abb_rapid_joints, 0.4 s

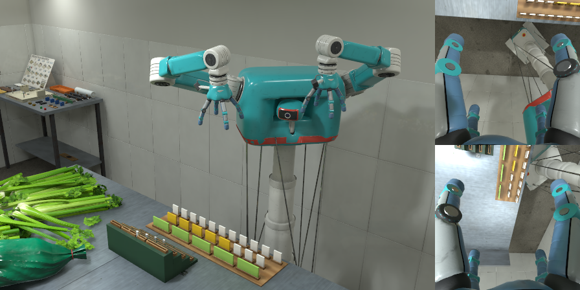R joints 93 85 -64 104 -61 105 130, 387 -350 588, -6 8 -100, -10 99 9, 126, tips 0 -73 123, 72 0 123, 0 72 123, -72 0 123. L joints 114 27 -69 73 -67 103 -15, 421 -1 620, 0 0 -100, 0 -100 0, 126, tips 0 73 123, 73 0 123, 0 -73 123, -73 0 123. Torso joints 658. Base. Camera 1858 -572 1063, -92 13 -36, 14 99 1
T_ROB_R: MoveAbsJ [92.8,85.2,-63.9,104.4,-61.5,105.0,129.8], vmax, fine, tool0;
T_ROB_R: g_MoveTo 126.1;
T_ROB_R: Set_thumb [0.0,-72.6,123.2];
T_ROB_R: Set_index [72.4,0.0,123.3];
T_ROB_R: Set_middle [0.0,72.4,123.3];
T_ROB_R: Set_ring [-72.4,0.0,123.3];
T_ROB_L: MoveAbsJ [114.3,27.1,-68.6,73.0,-66.5,103.5,-15.5], vmax, fine, tool0;
T_ROB_L: g_MoveTo 126.1;
T_ROB_L: Set_thumb [0.0,72.7,123.1];
T_ROB_L: Set_index [72.8,0.0,123.1];
T_ROB_L: Set_middle [0.0,-72.8,123.1];
T_ROB_L: Set_ring [-72.8,0.0,123.1];
Set_torso [657.5];
Set_base [0.0,0.0,0.0];

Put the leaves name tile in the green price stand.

T_ROB_R: MoveAbsJ [85.0,84.7,-63.2,106.1,-55.0,97.3,120.5], vmax, fine, tool0;
T_ROB_R: Set_ring [-72.3,0.0,123.3];
T_ROB_L: MoveAbsJ [114.3,27.0,-68.6,72.7,-66.6,103.5,-15.6], vmax, fine, tool0;
Set_base [0.0,-0.1,0.1];
